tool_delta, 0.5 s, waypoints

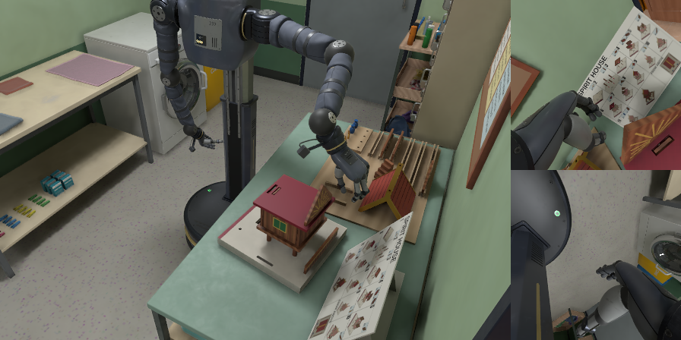R -201 1263 1823, 89 39 25, -46 71 54, 96, tips 15 -12 123, 21 106 124, 4 106 125, -13 107 122, -28 104 102. L 276 739 831, 15 99 7, -68 5 73, 27, tips 14 -26 125, 24 -68 126, 7 -67 126, -10 -40 66, -22 -39 60. Base. Camera 1821, 1 62 78, 100 -1 0

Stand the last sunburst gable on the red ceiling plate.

R500500500 L500500500500500500501t500500500i500500500m500500500r500500500l500500500 B500500557
